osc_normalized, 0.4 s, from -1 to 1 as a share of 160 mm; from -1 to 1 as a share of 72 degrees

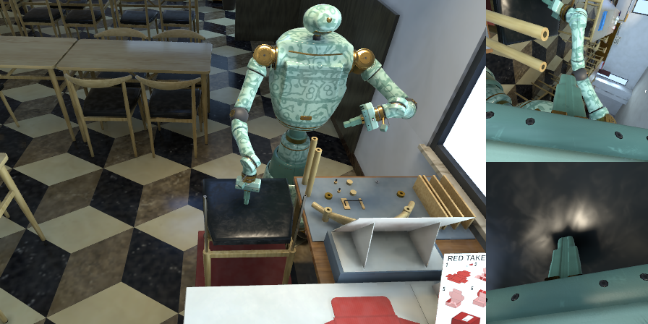R 535 -297 791, 24 -4 -97, -19 -98 -1, 0. L 413 117 1170, -3 -88 -47, -2 -47 88, 0. Base. Camera 1650 -360 1976, -76 2 -65, -1 100 5

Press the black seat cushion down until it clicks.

[-0.004, -0.025, -0.018, 0.000, 0.000, 0.000, 1.00, 0.000, 0.000, 0.000, 0.000, 0.000, 0.000, 1.00, 0.000, 0.000, 0.000]
